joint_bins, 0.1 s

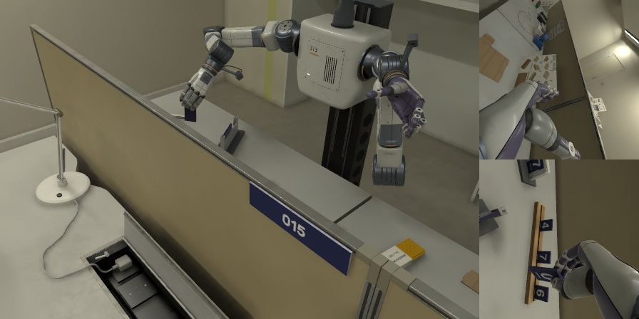R joints 59 69 -57 132 45 -73 8, 512 -284 922, 35 -44 -83, 75 66 -3, 1, tips 17 41 123, 22 58 123, 4 57 122, -12 65 122, -28 67 109. L joints 40 29 17 137 -6 -104 112, 487 464 1197, 100 6 2, 5 -96 26, 96, tips 15 12 123, 21 -106 124, 4 -106 125, -13 -107 122, -28 -104 102. Torso joints 603. Base. Camera 1296 855 1626, -55 -61 -57, -75 66 1

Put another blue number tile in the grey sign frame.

126 136 129 131 138 142 114 0 128 128 128 128 128 128 128 128 128 128 128 128 128 128 128 128 128 128 128 128 128 128 255 128 128 128 128 128 128 128 128 128 128 128 128 128 128 128 128 128 128 128
